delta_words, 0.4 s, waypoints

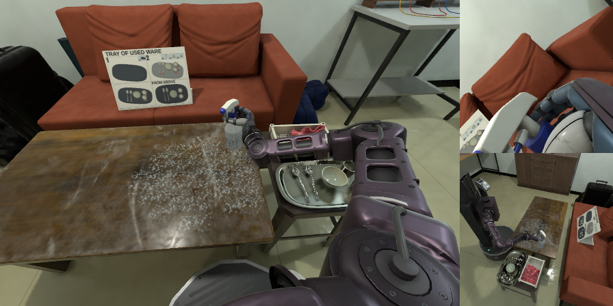R 6 373 517, -81 1 59, 59 0 81, 55, tips 12 2 104, 18 66 106, 3 74 105, -12 71 102, -23 68 92. Base. Head -24 49. Camera 572, 0 75 66, 100 0 0

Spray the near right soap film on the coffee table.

R right 8 up 1 near 33 tipaway 0 close 18t501517500i499491499m500494499r501498500l500498500 B500500500
